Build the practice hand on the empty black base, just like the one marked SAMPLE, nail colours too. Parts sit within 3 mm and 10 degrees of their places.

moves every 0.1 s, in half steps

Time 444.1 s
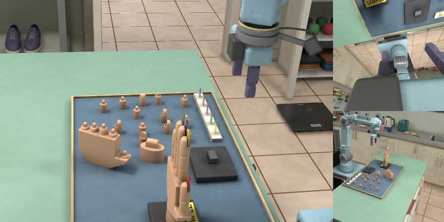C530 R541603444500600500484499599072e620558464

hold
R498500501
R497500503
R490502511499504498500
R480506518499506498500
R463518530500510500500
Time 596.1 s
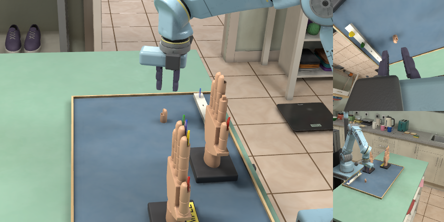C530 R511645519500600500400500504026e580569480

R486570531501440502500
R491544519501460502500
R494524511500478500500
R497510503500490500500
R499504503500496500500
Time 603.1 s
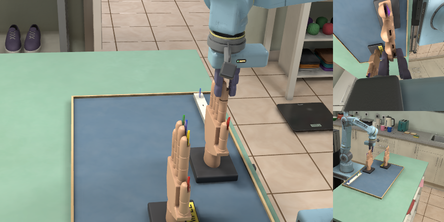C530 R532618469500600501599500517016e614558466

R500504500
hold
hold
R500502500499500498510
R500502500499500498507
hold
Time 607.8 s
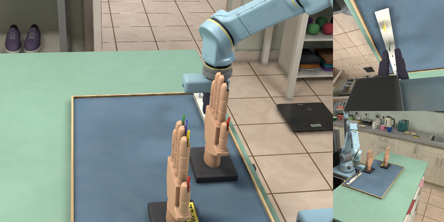C530 R537658519500600500401500485013e591564475

R497522499
R497510499
hold
hold
R500500500498500501487
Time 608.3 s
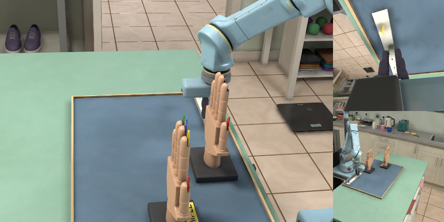C530 R536660519500600500401500485013e589565475

hold
R500500500500500500500
hold
hold
R500500500
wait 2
R500498500
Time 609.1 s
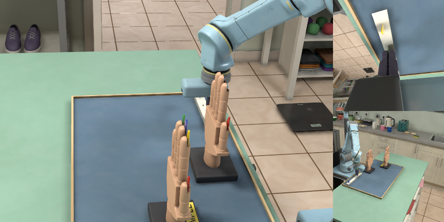C530 R536660519500600500401500485001e589565475

R500492500
R500480500
R502464499
R507444492
R514426483
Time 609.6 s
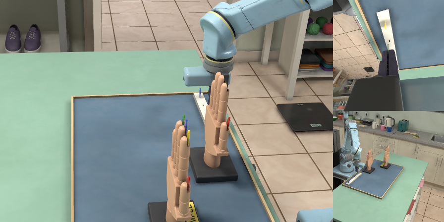C530 R537651518500600500401500485001e594563474

R524412465
R530402449
R530396431
R524398423
R508398417499498498500
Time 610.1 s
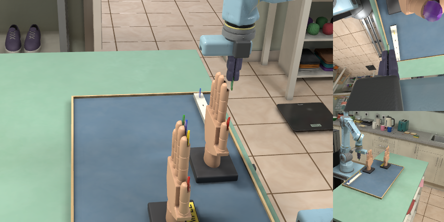C530 R544624501499600500401499485001e616558469

R495398417
R477408420
R467420427
R466448445
R472474462
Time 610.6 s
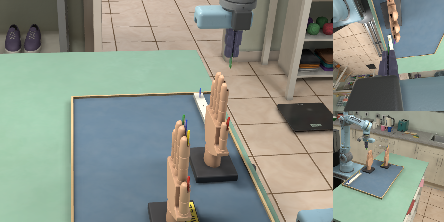C530 R537604483500600500401500484001e618558468

R478492477
R487500486
R492504493
R497504497
R497504499
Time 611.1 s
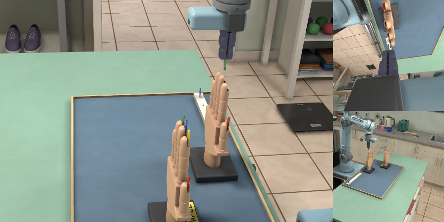C530 R535604481500600500401500484001e615558467

hold
hold
R500500500
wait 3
R498502501
R497502503
R495502504
R495502504
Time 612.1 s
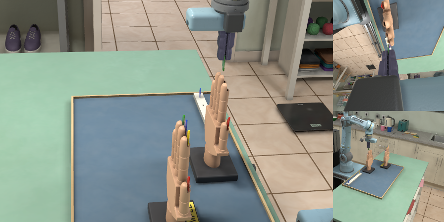C530 R534604481500600500401500484001e614558467

R497510503
R501518502
R500518500
R499516498
R500516500
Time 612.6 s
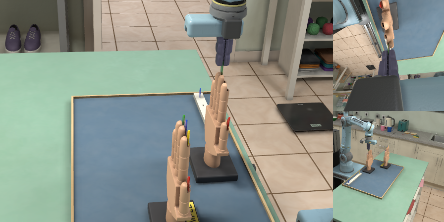C530 R533608481500600500401500484001e614558467

R500514500
R500512500
R500512500
hold
R500502500
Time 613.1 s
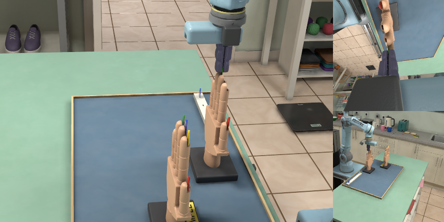C530 R534611481500600500401500484001e614558467

R500502500
hold
R500502500500500500510
R500502500500500500507
hold
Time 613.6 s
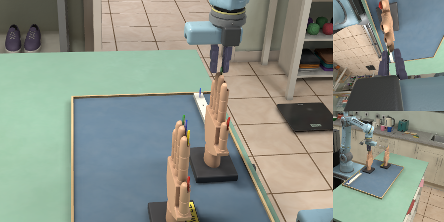C530 R534611481500600500401500484013e614558467

hold
hold
hold
R503490501
R503480503
R502474505500508500500
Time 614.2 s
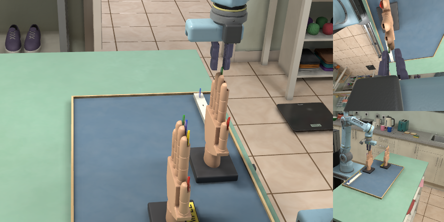C530 R534610482500600500401500484013e614558467

R500476513500518500500
R498484529500536500500
R496494544500558500500
R495500557500578500500
R497500570502592499500
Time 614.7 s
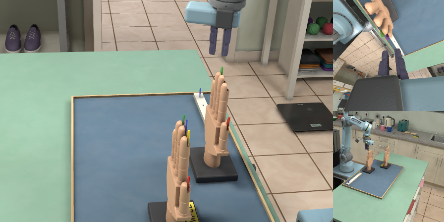C530 R534606491500600500404500527013e612559468

R497500574499596498500
R495502575500600500500
R493504576500600500500
R496508577502600499500
R496528577499600498500
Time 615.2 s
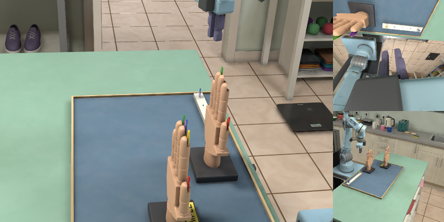C530 R533606511500600500463500593013e603560471

R495548575500602500500
R493572576502602499500
R495590575500600500500e441518511
R495602575500598500500e432524514
R495606575500600500500
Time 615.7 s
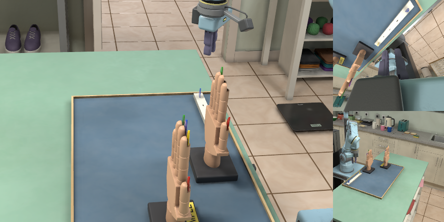C530 R531627532500600500554500584013e589565475

R495606575500598500500
R497600570500592500500
R496582554502574499500
R498558538502552499500
R497534523500532500500
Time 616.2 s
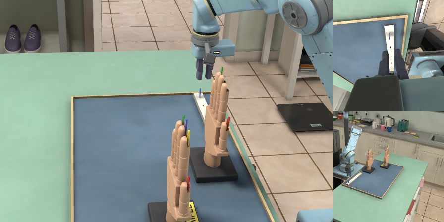C530 R531650548500600500597500525013e571574481

R498520514500518500500
R500512509500510500500
R499506503
R501502502500502500500
hold
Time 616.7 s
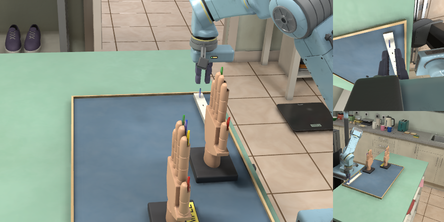C530 R530653550500600500599500515013e568576483

hold
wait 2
R500510500
R500520500
R500528500
R500530500
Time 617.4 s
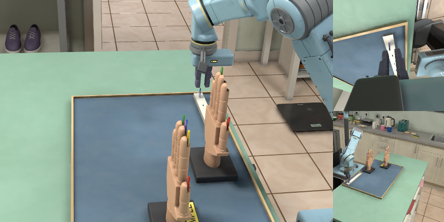C530 R531657550500600500599500515013e567577483

R503524501
R503510501
R503502501
hold
hold
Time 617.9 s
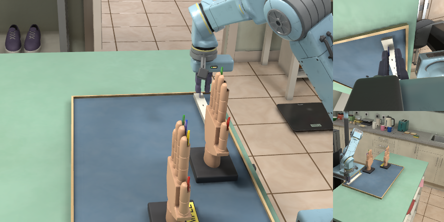C530 R531660551500600500599500515013e566578484

R500500500500500500487
hold
hold
hold
hold
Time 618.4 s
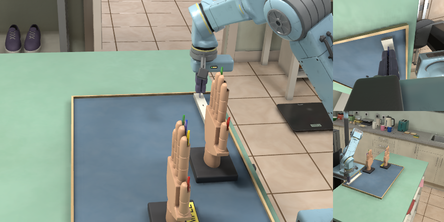C530 R531660551500600500599500515001e566578484

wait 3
R500498500
R500494500
R500486500
R501476497
R499462494
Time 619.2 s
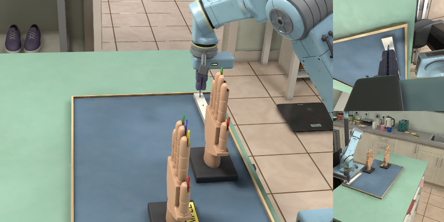C530 R531657550500600500599500515001e567577483

R499448489
R502432475
R503422459
R504414441
R503412426
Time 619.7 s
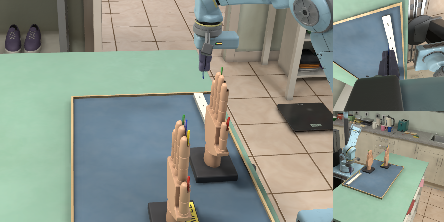C530 R531639542500600500599500515001e577570476

R506412416
R507412413
R506412412
R505414410
R505418410
